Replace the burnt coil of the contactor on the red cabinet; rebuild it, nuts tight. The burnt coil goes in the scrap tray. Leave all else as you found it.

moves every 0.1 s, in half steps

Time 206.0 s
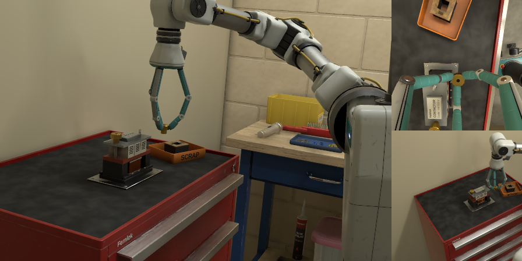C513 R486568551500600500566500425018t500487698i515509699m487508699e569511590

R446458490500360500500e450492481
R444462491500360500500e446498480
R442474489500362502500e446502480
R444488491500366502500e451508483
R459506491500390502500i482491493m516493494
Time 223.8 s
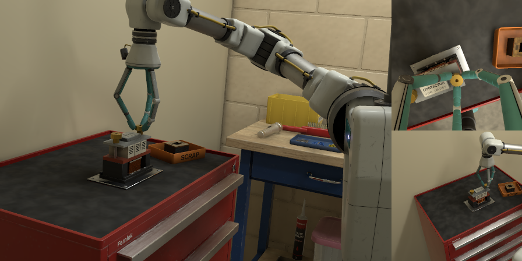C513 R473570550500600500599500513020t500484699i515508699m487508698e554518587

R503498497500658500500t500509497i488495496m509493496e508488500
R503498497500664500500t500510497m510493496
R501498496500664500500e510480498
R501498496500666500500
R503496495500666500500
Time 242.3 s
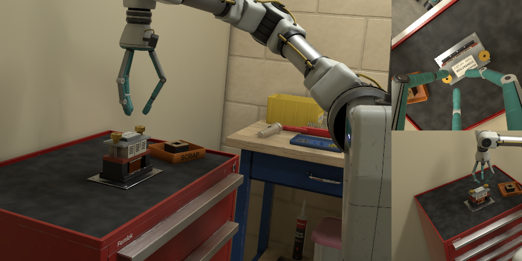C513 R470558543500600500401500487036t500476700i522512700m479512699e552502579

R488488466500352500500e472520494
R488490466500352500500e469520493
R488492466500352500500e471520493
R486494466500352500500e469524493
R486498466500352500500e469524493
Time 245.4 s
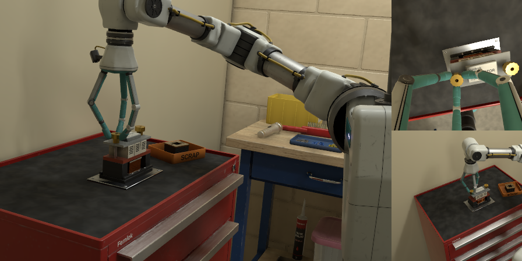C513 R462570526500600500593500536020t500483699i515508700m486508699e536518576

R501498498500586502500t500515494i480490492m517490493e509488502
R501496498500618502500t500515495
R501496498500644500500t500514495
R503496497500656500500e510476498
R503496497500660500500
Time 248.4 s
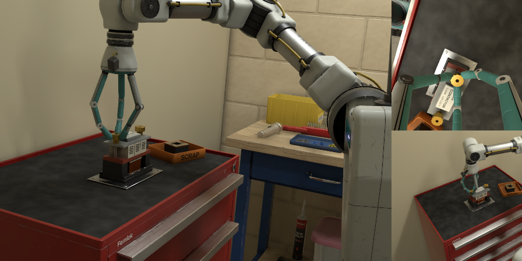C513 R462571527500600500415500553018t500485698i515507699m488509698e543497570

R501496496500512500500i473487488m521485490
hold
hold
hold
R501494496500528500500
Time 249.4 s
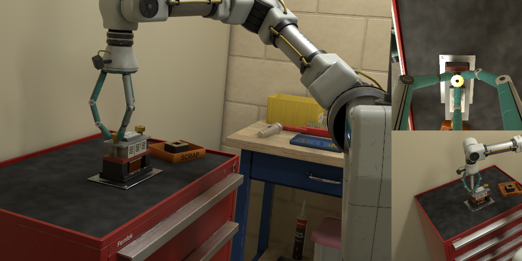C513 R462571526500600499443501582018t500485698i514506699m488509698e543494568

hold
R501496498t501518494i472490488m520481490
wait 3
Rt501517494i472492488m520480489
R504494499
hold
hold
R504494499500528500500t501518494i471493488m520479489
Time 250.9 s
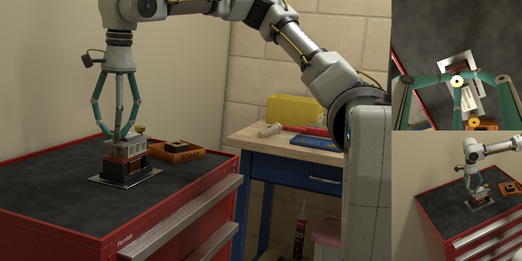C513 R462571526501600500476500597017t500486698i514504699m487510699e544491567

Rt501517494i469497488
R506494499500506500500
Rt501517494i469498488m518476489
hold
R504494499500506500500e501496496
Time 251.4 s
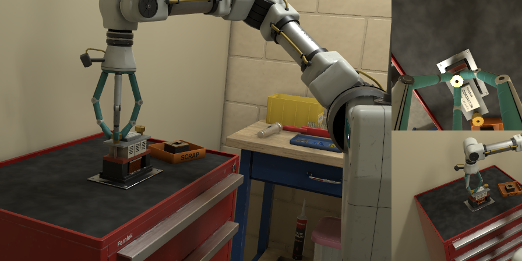C513 R462571526500600499485501599017t500486698i514505699m487509699e545491567

R506494499500528500500t501517494i468499488m518475489e502488491
R506494499502554500500
R506494499502570500500
R506494499502570500500
R506494499500552500500t501517494i467500487
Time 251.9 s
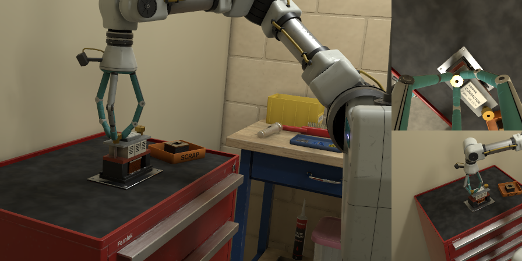C513 R462571526500600500514500599017t500486698i514505699m486508699e545488565

hold
hold
hold
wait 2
Rt501509497i485497495m510488495
Rt500501500i500500501m500500501
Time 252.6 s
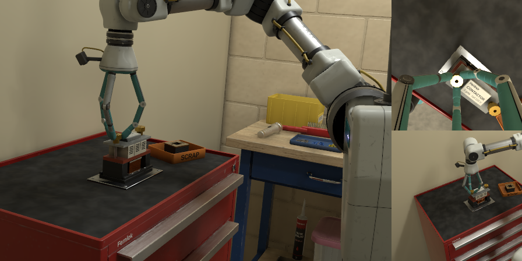C513 R462571526500600499526501597017t500485698i514505699m486508699e546487565

Rt500499500i501501500m499500500
Rt500499500i500502500m498500500
Rt500498499i500502499m498501499
Rt500498499i500502499m497502499
R501498498t500491500i507507499m492505500
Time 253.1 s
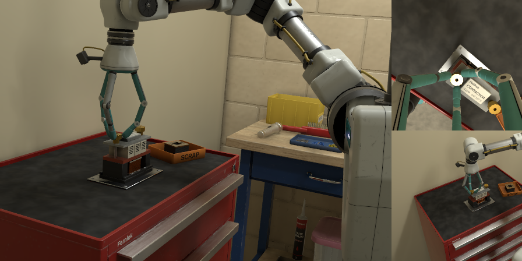C513 R462570527500600500527500596024t500482698i518506699m484510698e546487564

Rt500485501i513512500m488507501
Rt500482501i516513500m485509501
Rt500482501i515511501m484509501
Rt500483500i514509500m484509500
Rt500482500i514508500m484509500
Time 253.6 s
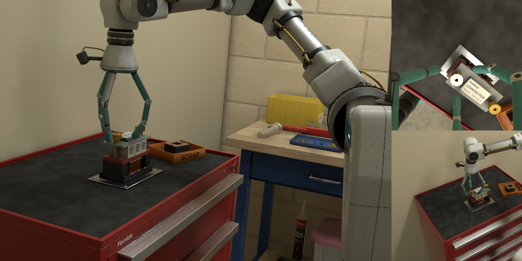C513 R462570527500600500527500596074t500456700i538522699m463522700e545487564

Rt500482500i515509500m484509500
Rt500482500i516509500m484509500
Rt500484500i515509500m485508500
hold
hold
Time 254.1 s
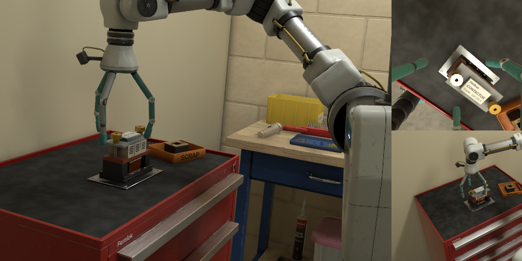C513 R462570527500600500527500596124t500431699i559534699m441534700e545487564

hold
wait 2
R501492498
R501480498
R507458494
R517430486e518476489
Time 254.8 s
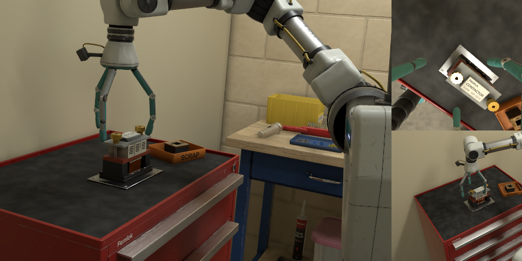C513 R462567527500600500527500596129t500429699i561536699m438535700e546486564

R535406473e530464487
R554388460e542456486
R570384448e550454486
R581384443e554454485
R577398446
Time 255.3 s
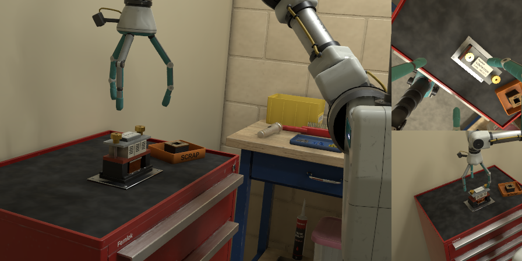C513 R471549520500600500527501596129t500429699i562536699m438535700e554478561

R567416453
R549442463
hold
R514484488
hold
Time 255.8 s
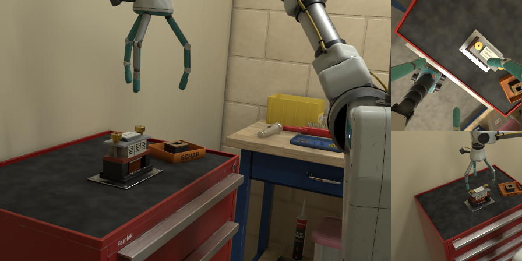C513 R480538514500600500527500596129t500429699i562536699m438535700e560473559

hold
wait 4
R501500496
hold
hold
hold
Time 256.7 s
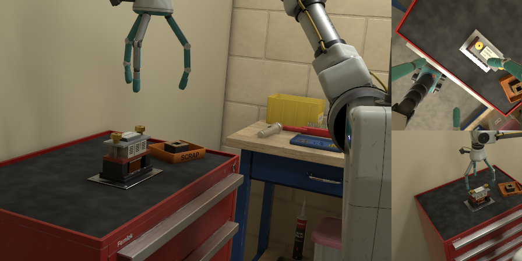C513 R480538514500600500527500596129t500429699i562536699m438535700e559473559

hold
hold
hold
hold
hold
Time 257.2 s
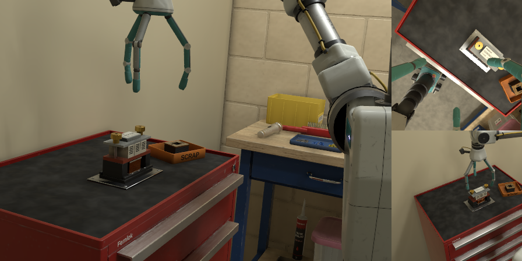C513 R480538514500600500527500596129t500429699i562536699m438535700e559473559

hold
hold
hold
hold
hold
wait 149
done
